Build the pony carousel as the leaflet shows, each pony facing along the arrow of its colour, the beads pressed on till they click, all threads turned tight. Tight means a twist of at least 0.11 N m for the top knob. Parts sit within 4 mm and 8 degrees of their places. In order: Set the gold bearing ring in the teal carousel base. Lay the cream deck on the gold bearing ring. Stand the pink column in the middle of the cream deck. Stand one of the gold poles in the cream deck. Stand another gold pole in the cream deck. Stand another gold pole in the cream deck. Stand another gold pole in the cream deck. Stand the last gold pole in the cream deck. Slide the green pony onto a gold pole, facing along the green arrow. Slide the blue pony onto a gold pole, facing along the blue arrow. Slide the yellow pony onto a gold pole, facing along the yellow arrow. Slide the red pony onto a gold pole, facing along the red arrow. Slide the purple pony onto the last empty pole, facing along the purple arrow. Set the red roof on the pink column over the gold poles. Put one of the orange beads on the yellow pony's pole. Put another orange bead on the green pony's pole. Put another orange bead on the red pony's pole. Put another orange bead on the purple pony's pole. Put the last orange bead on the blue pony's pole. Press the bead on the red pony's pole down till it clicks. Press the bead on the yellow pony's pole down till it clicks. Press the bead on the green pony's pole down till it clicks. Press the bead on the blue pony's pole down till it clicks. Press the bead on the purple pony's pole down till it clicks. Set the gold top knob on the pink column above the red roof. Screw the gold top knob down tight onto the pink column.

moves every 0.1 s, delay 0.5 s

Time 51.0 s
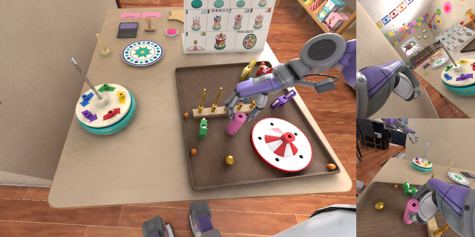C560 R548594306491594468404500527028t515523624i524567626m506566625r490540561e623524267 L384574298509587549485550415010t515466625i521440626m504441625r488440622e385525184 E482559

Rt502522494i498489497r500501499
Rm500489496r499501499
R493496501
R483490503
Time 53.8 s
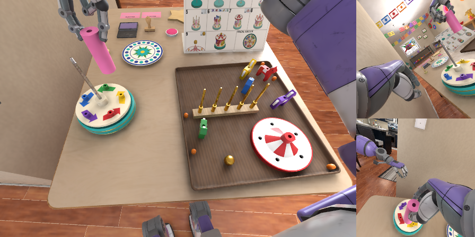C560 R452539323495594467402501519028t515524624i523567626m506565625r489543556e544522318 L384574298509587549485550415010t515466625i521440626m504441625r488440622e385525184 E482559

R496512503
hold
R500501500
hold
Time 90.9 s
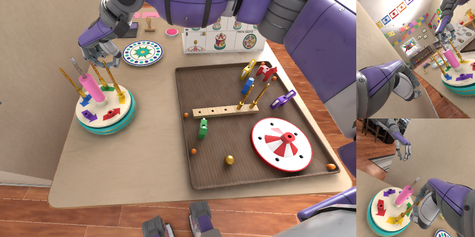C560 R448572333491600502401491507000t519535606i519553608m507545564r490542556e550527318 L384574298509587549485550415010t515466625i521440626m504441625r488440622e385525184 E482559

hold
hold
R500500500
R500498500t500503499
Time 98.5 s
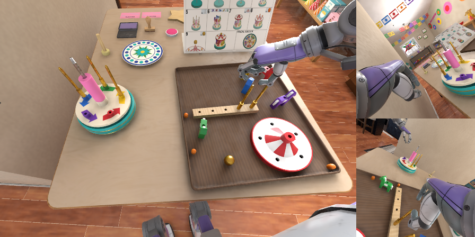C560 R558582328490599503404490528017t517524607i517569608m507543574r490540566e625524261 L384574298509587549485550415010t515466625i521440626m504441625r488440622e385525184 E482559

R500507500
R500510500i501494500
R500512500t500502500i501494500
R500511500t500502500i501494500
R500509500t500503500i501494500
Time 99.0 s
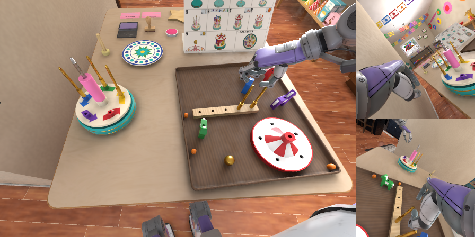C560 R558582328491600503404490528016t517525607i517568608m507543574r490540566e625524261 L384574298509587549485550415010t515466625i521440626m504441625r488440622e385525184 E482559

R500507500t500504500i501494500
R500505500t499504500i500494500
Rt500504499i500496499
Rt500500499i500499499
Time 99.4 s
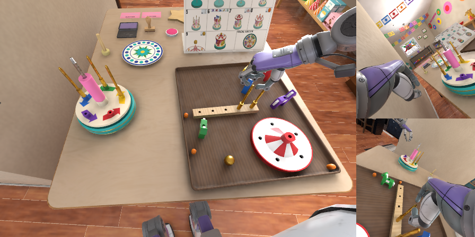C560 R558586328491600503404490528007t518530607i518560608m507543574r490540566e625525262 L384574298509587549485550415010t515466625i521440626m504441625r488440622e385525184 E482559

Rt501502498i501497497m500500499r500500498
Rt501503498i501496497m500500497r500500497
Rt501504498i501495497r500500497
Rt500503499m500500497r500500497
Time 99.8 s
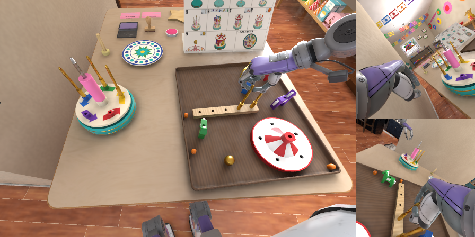C560 R558589328491600503404490528000t517534607i519553609m507543574r490540566e625525263 L384574298509587549485550415010t515466625i521440626m504441625r488440622e385525184 E482559

Rm500500497r500500497
Rm500500497r500500497
R500498500
R500495500m500500497r500501497
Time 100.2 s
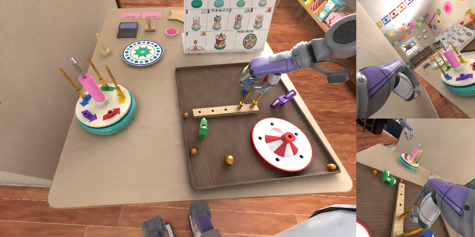C560 R558589328491600503404490528000t518534606i519553608m507543572r490540564e625525263 L384574298509587549485550415010t515466625i521440626m504441625r488440622e385525184 E482559

R500491500
R500489500
R500488500m500501498r500501499
R500488500
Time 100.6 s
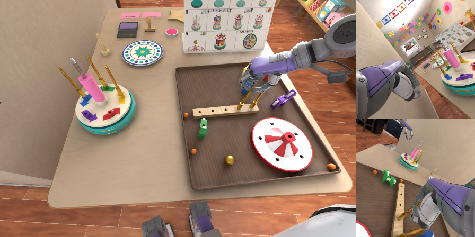C560 R558589328491600503404490528000t518534606i519553608m507543568r490540560e625525263 L384574298509587549485550415010t515466625i521440626m504441625r488440622e385525184 E482559

R500490500
R500493500
R500496500
hold
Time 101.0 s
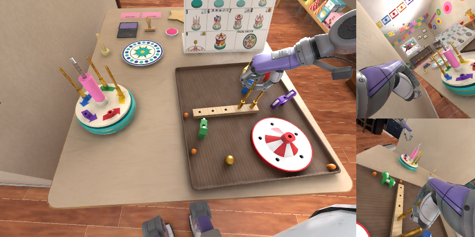C560 R558585328491600503404490528000t518534606i519553608m507543566r490541557e625524262 L384574298509587549485550415010t515466625i521440626m504441625r488440622e385525184 E482559

hold
hold
R488499499
R474496498500499500500
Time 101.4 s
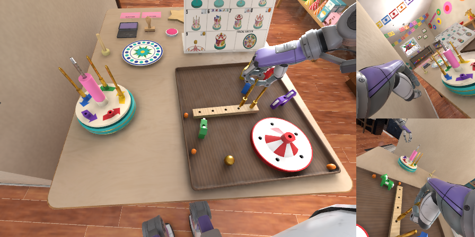C560 R558582328491600503404490528000t518534606i519553608m507544564r490542557e625524261 L384574298509587549485550415010t515466625i521440626m504441625r488440622e385525184 E482559

R460494496500498500500
R452493495500497500500
R447492494500497500500
R444491494500498500500e483505538
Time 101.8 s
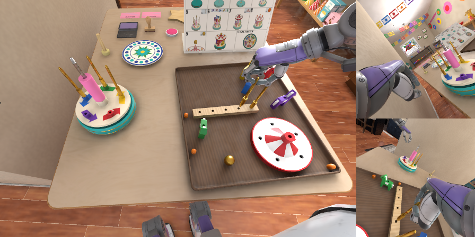C560 R556581327491600503404490528000t518534606i519553608m507544564r490542557e625524262 L384574298509587549485550415010t515466625i521440626m504441625r488440622e385525184 E482559

R442491494500498500500e478503541
R444491494501497500500e474502541
R442492493501497501500e470501542
R444492494500498501500
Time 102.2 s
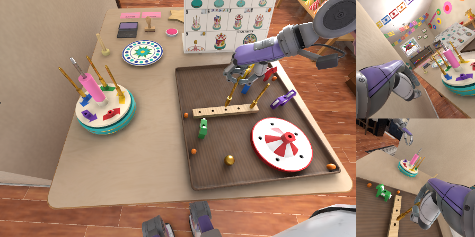C560 R538579325491600503403491524000t518534606i519553608m507544564r490542557e621526273 L384574298509587549485550415010t515466625i521440626m504441625r488440622e385525184 E482559

R443491494500498500500
R445491495501497500500
R444491494501497501500
R443491494500498501500e451496531
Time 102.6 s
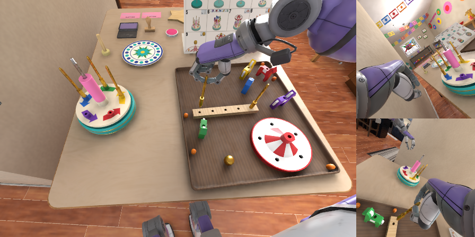C560 R514575322491600503403491521000t518534606i519553608m507544564r490542557e610528290 L384574298509587549485550415010t515466625i521440626m504441625r488440622e385525184 E482559

R444492494500498500500e450494527
R444491494501497500500e447494523
R444492493501497500500e445497519
R444491494501498501500e445496514
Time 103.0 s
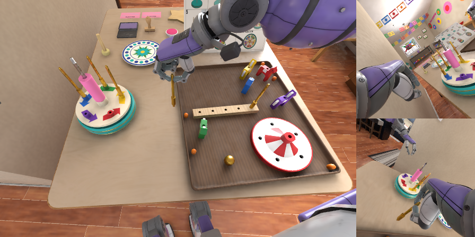C560 R490571320491600503402491517000t518534606i519553608m507544564r490542557e592528306 L384574298509587549485550415010t515466625i521440626m504441625r488440622e385525184 E482559

R444492494501498501500e445495509
R444492494501497501500e444494505
R443494494501497501500e444496501
R444499494500497500500e444499497
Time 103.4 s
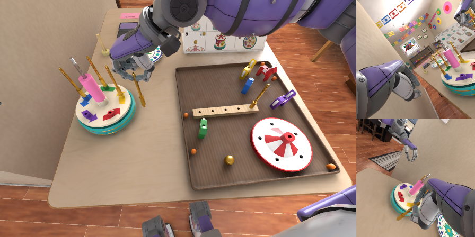C560 R467568317492600502401491513000t518534606i519553608m507544564r490542557e569525316 L384574298509587549485550415010t515466625i521440626m504441625r488440622e385525184 E482559

R447501495
R455507496501498501500
R471513498
R488517500
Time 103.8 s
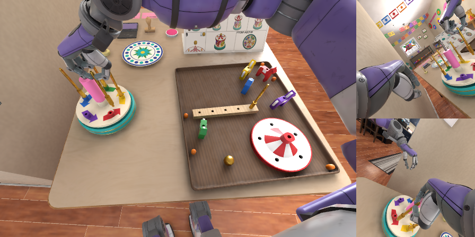C560 R443565314491600502401491509000t518534606i519553608m507544564r490542557e546523318 L384574298509587549485550415010t515466625i521440626m504441625r488440622e385525184 E482559

R498513501
R500505501
hold
hold
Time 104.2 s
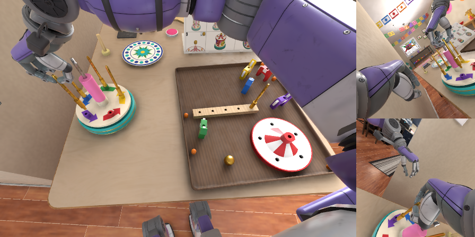C560 R425568311491600503401491506000t518534606i519553608m507544564r490542557e528525315 L384574298509587549485550415010t515466625i521440626m504441625r488440622e385525184 E482559

R500502500
R500504499
hold
R499502500
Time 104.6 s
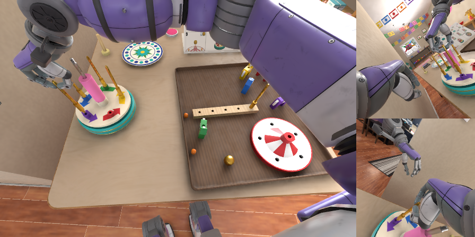C560 R424571312491600503401490506000t518534606i519553608m507544564r490542557e527527314 L384574298509587549485550415010t515466625i521440626m504441625r488440622e385525184 E482559

R500502500
R500503500
R500503500
R500504500
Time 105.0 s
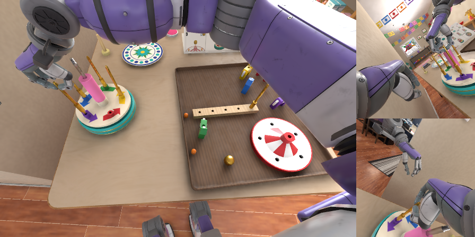C560 R424572311491600503401490506000t518534606i519553608m507544564r490542557e527528314 L384574298509587549485550415010t515466625i521440626m504441625r488440622e385525184 E482559

R500503500
hold
hold
hold
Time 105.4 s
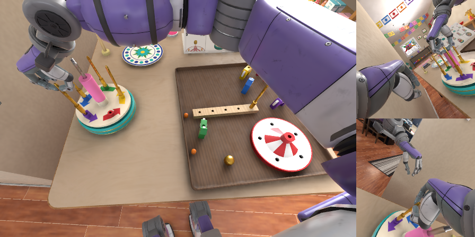C560 R424573311490600503401490506000t518534606i519553608m507544564r490542557e527528314 L384574298509587549485550415010t515466625i521440626m504441625r488440622e385525184 E482559

R500502500
R500505500
R500507500
R500506500
hold
R500501500
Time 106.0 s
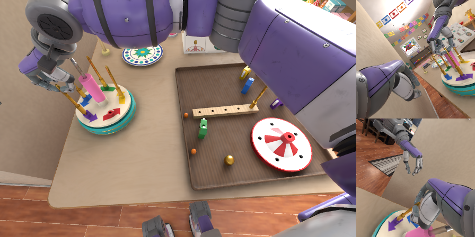C560 R424574311490600503401490506000t518534606i519553608m507544564r490542557e527529314 L384574298509587549485550415010t515466625i521440626m504441625r488440622e385525184 E482559

hold
hold
Rt500502499i500498499
R500499500t500500501i500499500
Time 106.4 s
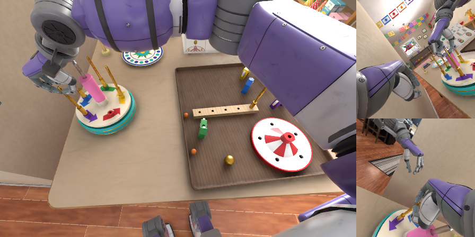C560 R424576311491600503401490506000t518534606i519553608m507544564r490542557e527530314 L384574298509587549485550415010t515466625i521440626m504441625r488440622e385525184 E482559

Rt500499500i500501500
Rt500498500i500502500
Rt500497499i500502499
Ri500503499
Rt500492501i499511499m500499504r500499503
Rt499494500m500500506r500499505
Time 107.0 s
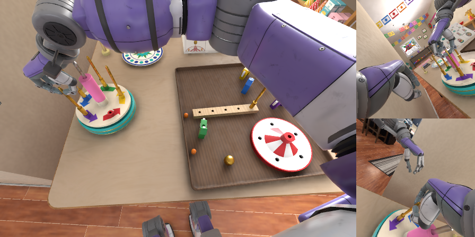C560 R424576311491600503401490506000t518534607i519553609m507544564r490542557e527530314 L384574298509587549485550415010t515466625i521440626m504441625r488440622e385525184 E482559

Rt500498500i499507500m500500506r500499506
R500495500t499500500i499504501m499500505r500499505
R500485500t500499500i499504500m499500504r500499504e498488500
R503475500i499503500e501483501
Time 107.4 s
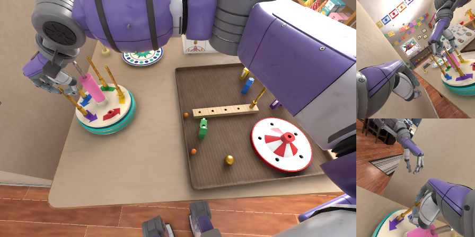C560 R424576311490600503401490506005t518531606i519557607m507544564r490542557e527530314 L384574298509587549485550415010t515466625i521440626m504441625r488440622e385525184 E482559

R511470501e509482503
R524475503e523487506
R540487505m500500501e539493508
R553499506
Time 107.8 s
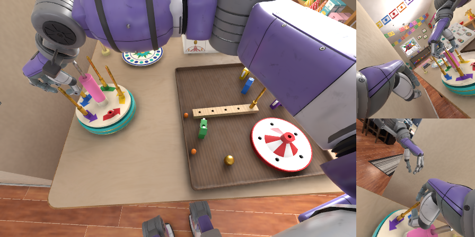C560 R424575311490599503401490506014t517526607i518567608m506544572r490540564e527528314 L384574298509587549485550415010t515466625i521440626m504441625r488440622e385525184 E482559

R556505506499501500500
R557506506
R557507506499500499500e556504496
R557507506499500499500e555503492
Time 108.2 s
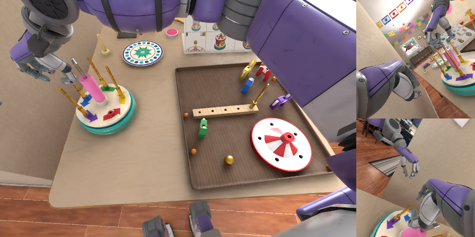C560 R430564312490599503401490506017t517525606i517569607m506544574r490540566e536523317 L384574298509587549485550415010t515466625i521440626m504441625r488440622e385525184 E482559

R557507506e557504487
R557507506e554505483
R557507506e555504478
R558508506499500499500e553505474
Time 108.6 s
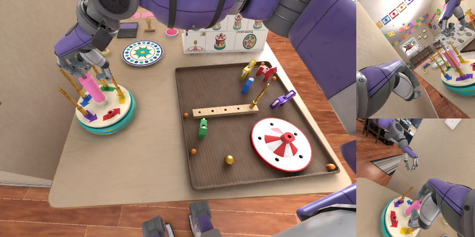C560 R453566315490599503401490508017t517525606i517569608m506544574r490540566e560525317 L384574298509587549485550415010t515466625i521440626m504441625r488440622e385525184 E482559

R557506506e549503471
R557507506499501499500e546502468
R556507506e543501465
R558507506
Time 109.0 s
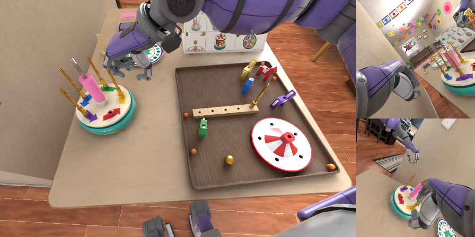C560 R477568318490599503401490508017t517525606i517569608m506544574r490540566e583527311 L384574298509587549485550415010t515466625i521440626m504441625r488440622e385525184 E482559

R558507506499500500500
R556508506
R556507507
R556506507
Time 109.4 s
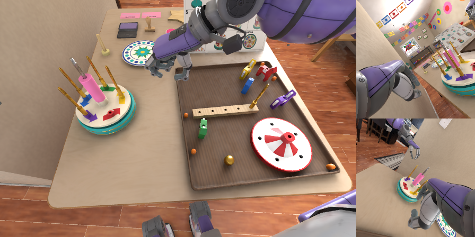C560 R500571321490600503401490509017t517525606i517569608m506544574r490540566e603528298 L384574298509587549485550415010t515466625i521440626m504441625r488440622e385525184 E482559

R556506506499501499500
R556507506
R557507507
R556507507
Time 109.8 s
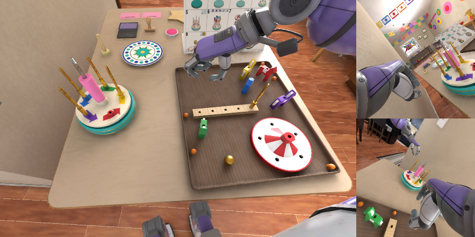C560 R524574323490599502401490509017t517525606i517569608m506544574r490540566e616528281 L384574298509587549485550415010t515466625i521440626m504441625r488440622e385525184 E482559

R552507505
R545508505e505500486
R529511503
R516512502500501500500
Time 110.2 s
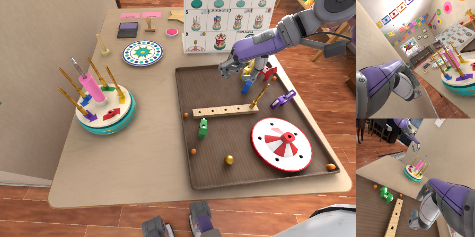C560 R548576326490600501401490510017t517525606i517569608m506544574r490540566e623525268 L384574298509587549485550415010t515466625i521440626m504441625r488440622e385525184 E482559

R505508501
R501503500
hold
hold
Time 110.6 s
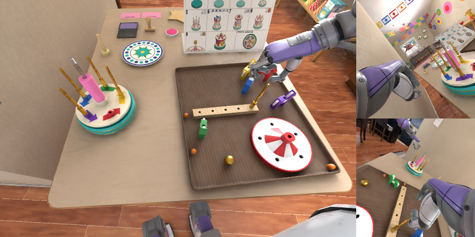C560 R568579329490600501401490510017t517525606i517569608m506544574r490540566e625524262 L384574298509587549485550415010t515466625i521440626m504441625r488440622e385525184 E482559

R500504500t500505500i500496500
R500508500i500495500
R500511500
R500511500i500495500
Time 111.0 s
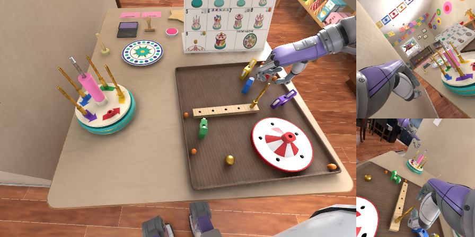C560 R570582329490599501401490511017t517525606i517569608m506544574r490540566e625524262 L384574298509587549485550415010t515466625i521440626m504441625r488440622e385525184 E482559

R500510500t500501500i501495500
R500509500t500502500i501495500
R500507500t500503500i501495500
R500504500t500503500i500495500
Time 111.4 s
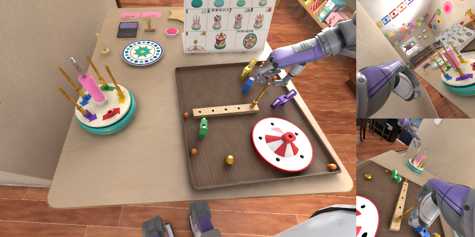C560 R570584329490600501401490511011t517529606i517565608m506544574r490540566e625524262 L384574298509587549485550415010t515466625i521440626m504441625r488440622e385525184 E482559

R499502500t500503500i500495500
Rt500503500i500495500
Rt500503500i501495500
Rt500501500i500497500
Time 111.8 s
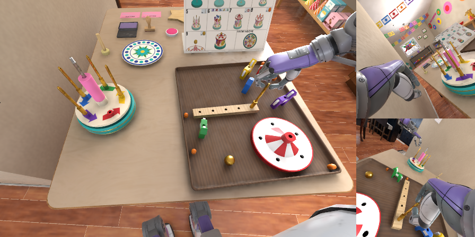C560 R570588329490600501401490511005t517532607i519560608m506544574r490540566e625524263 L384574298509587549485550415010t515466625i521440626m504441625r488440622e385525184 E482559

Rt501500498i501498498m500500499
Rt501503497i501496496m500500497r500500497
Ri501497497
Rt500505499i500496499m500500497r500500497
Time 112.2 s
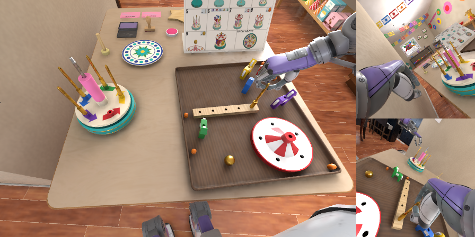C560 R570589329490600501401490511000t517535607i519555609m506544574r490540566e625524263 L384574298509587549485550415010t515466625i521440626m504441625r488440622e385525184 E482559

R500498500t500504499m500500497r500500497
R500495500m500500497r500500497
R500491500i501496498m500500497r500500497
R500489500
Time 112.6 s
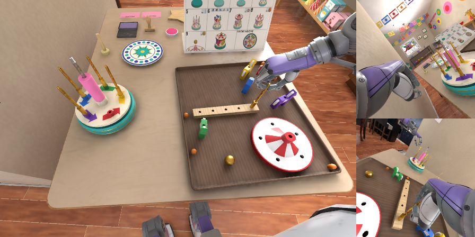C560 R570589329490600501401490511000t518535605i519554607m506544572r490540563e625524263 L384574298509587549485550415010t515466625i521440626m504441625r488440622e385525184 E482559

R500487500m500500497r500501498
R500488500
R500491501m500500497
R500493500m500501498r500501499
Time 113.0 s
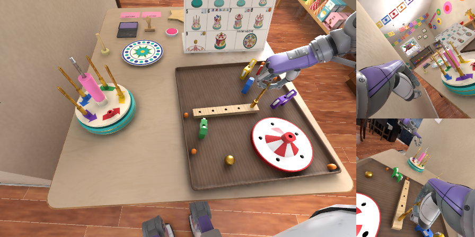C560 R570587329490600501401490511000t517535606i519553608m506544568r490540560e625524263 L384574298509587549485550415010t515466625i521440626m504441625r488440622e385525184 E482559

R500496500
hold
Rt501504498r499501499
hold
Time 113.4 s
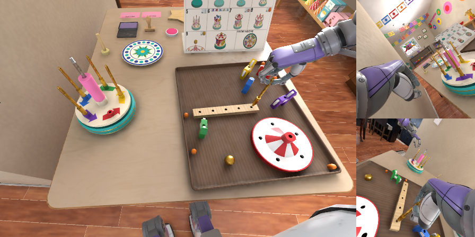C560 R570582329490600501401490511000t517535606i519553608m506544565r490541558e625524262 L384574298509587549485550415010t515466625i521440626m504441625r488440622e385525184 E482559

R499500500
R489499499
R477497497
R464495496
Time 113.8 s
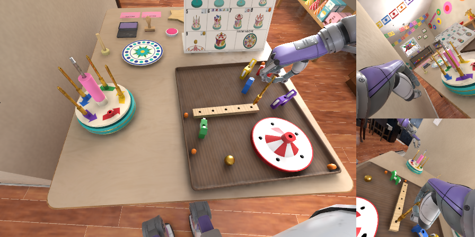C560 R570581329490600501401490511000t517535606i519553608m506545564r490542557e625524262 L384574298509587549485550415010t515466625i521440626m504441625r488440622e385525184 E482559

R455494495500499500500
R449494494
R447493494
R446493494
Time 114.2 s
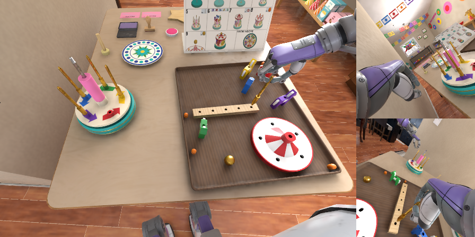C560 R565581328490600501401490511000t518535606i519553608m506545564r489542556e625524263 L384574298509587549485550415010t515466625i521440626m504441625r488440622e385525184 E482559

R446493494500500501500e486504531
R447493494e483501532
R446493494
R447494494
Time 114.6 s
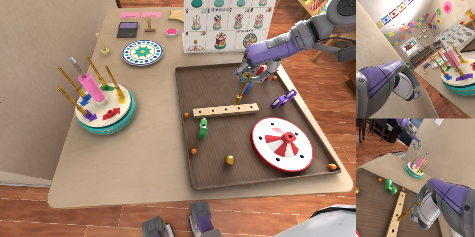C560 R546578326491600501401491510000t518535606i519553608m506545564r489542556e622526271 L384574298509587549485550415010t515466625i521440626m504441625r488440622e385525184 E482559

R447493494
R446493494
R447493494500500501500e463499535
R447493494e462495533
